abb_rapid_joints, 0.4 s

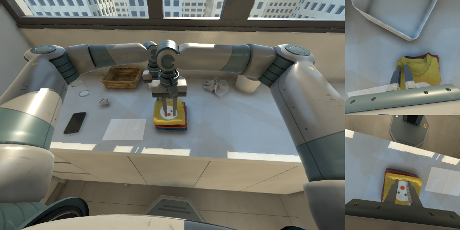R joints 97 10 -86 106 95 -93 89, 504 58 126, 4 0 -100, -14 99 -1, 28. L joints 97 29 -98 88 98 -83 -117, 667 138 77, 0 -6 -100, 9 -99 6, 12. Torso joints 668. Base. Head 6 47. Camera 135 9 522, 67 7 -74, 10 -99 0
T_ROB_R: MoveAbsJ [97.0,9.7,-86.4,105.8,95.4,-93.1,88.5], vmax, fine, tool0;
T_ROB_R: g_MoveTo 27.7;
T_ROB_L: MoveAbsJ [97.1,29.3,-97.5,88.1,98.0,-83.3,-117.0], vmax, fine, tool0;
T_ROB_L: g_MoveTo 12.2;
Set_torso [667.9];
Set_base [0.0,0.0,0.0];
Set_head [5.8,47.5];

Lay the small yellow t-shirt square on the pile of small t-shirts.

T_ROB_R: MoveAbsJ [96.9,9.7,-86.5,105.7,95.4,-93.1,88.4], vmax, fine, tool0;
T_ROB_L: MoveAbsJ [95.5,29.4,-97.9,88.1,96.6,-82.1,-117.1], vmax, fine, tool0;
Set_base [0.0,0.1,0.0];
